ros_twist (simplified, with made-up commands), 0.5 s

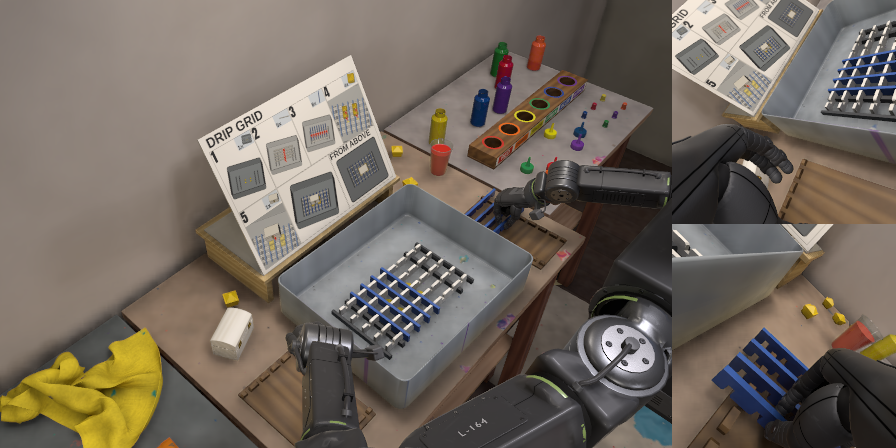R 479 -334 30, 0 0 -100, 100 4 0, 0, tips 12 32 105, 13 47 105, 5 37 59, -8 34 53, -18 33 48. L 450 293 162, 0 0 -100, -87 49 0, 44, tips 12 -11 104, 20 -67 105, 5 -68 105, -8 -34 55, -18 -33 50. Base. Camera 14 691 1060, 50 -51 -70, -71 -70 0

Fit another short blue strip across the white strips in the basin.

right_twist: {linear: {x: 0.002, y: 0.012, z: 0.177}, angular: {x: -0.01, y: -0.01, z: 0.25}}
right_gripper: {position: 0.000}
right_thumb: {thumb_x: 0.002, thumb_y: 0.002, thumb_z: 0.000}
right_index: {index_x: 0.000, index_y: 0.000, index_z: 0.000}
right_middle: {middle_x: 0.000, middle_y: 0.000, middle_z: -0.006}
right_ring: {ring_x: 0.000, ring_y: 0.000, ring_z: -0.005}
right_little: {little_x: 0.000, little_y: 0.000, little_z: -0.006}
left_twist: {linear: {x: 0.000, y: 0.000, z: 0.000}, angular: {x: 0.00, y: 0.00, z: 0.00}}
left_gripper: {position: 0.044}
left_thumb: {thumb_x: 0.000, thumb_y: 0.000, thumb_z: 0.000}
left_index: {index_x: 0.000, index_y: 0.000, index_z: 0.000}
left_middle: {middle_x: 0.000, middle_y: 0.000, middle_z: 0.000}
left_ring: {ring_x: 0.000, ring_y: 0.000, ring_z: 0.000}
left_little: {little_x: 0.000, little_y: 0.000, little_z: 0.000}
cmd_vel: {linear: {x: 0.000, y: 0.000}, angular: {z: 0.000}}
